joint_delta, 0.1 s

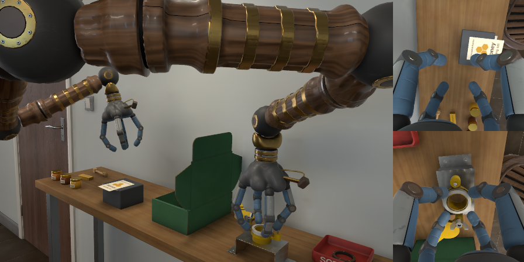R joints 35 92 -111 107 85 -70 -75, 630 -110 945, 0 0 -100, -84 54 0, 59, tips 0 -40 179, 39 0 179, 0 39 179, -39 0 179. L joints -82 -59 107 121 80 -107 84, 480 522 1066, 15 -23 -96, -42 -90 15, 69, tips 0 44 179, 44 0 178, 0 -44 178, -44 0 179. Torso joints 399. Base. Camera 26 -686 1317, 55 82 -15, 84 -55 3

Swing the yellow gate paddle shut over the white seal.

R502509511505511491497498t500502500i500500500m500498500r501500500 L503504495499494502496501t500499500i500500500r499500500 T505 B500500500
